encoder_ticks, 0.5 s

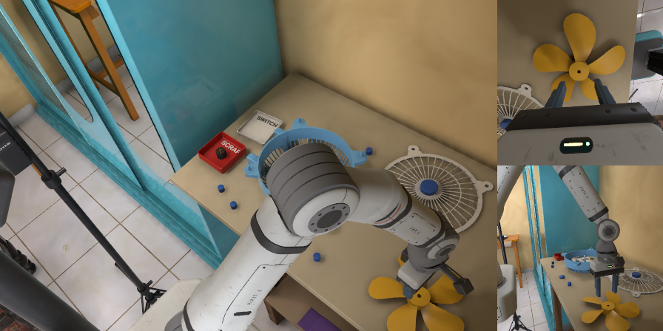R joints 26 30 118 1 31 70, 476 -198 79, 1 0 -100, -99 10 -1, 55. Torso joints 521. Camera 20 -334 1095, 36 51 -78, 68 -72 -16
2341,2391,3394,2057,2404,2840,55,521

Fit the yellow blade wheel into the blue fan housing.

2339,2447,3391,2045,2350,2831,55,521
